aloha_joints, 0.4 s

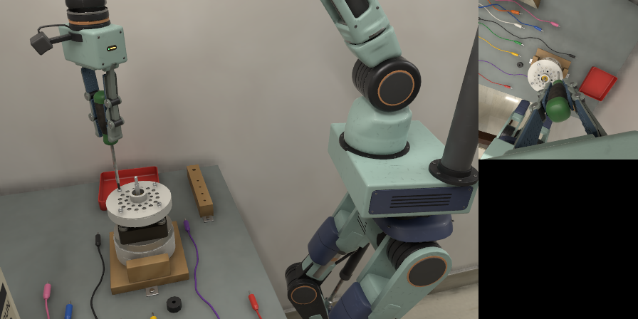R joints -2 29 10 77 -4 74 -37, 573 88 297, 0 1 -100, 75 -66 -1, 26. Torso joints 386. Base. Camera 385 810 642, -6 -86 -51, -100 7 0
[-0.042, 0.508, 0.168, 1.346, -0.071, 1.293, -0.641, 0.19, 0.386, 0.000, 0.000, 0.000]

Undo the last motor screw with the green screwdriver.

[-0.158, 0.502, -0.008, 1.347, 0.011, 1.286, 0.201, 0.00, 0.386, 0.000, 0.000, 0.000]
